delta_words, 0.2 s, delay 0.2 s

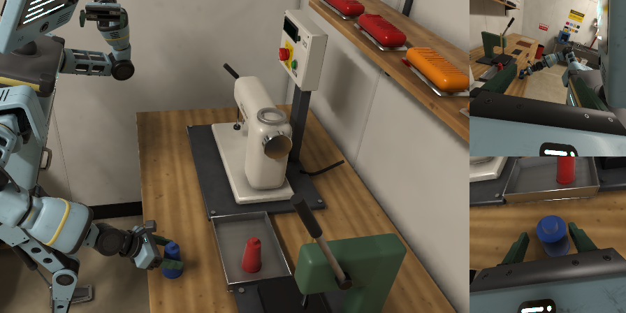R -111 917 817, 74 58 34, 42 -1 -91, 76. L -394 484 1377, 18 7 -98, -98 -4 -18, 110. Camera 953, 4 58 82, 100 -6 0

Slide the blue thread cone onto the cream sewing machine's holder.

R right 13 up 3 near 3 tipaway 0 L right 0
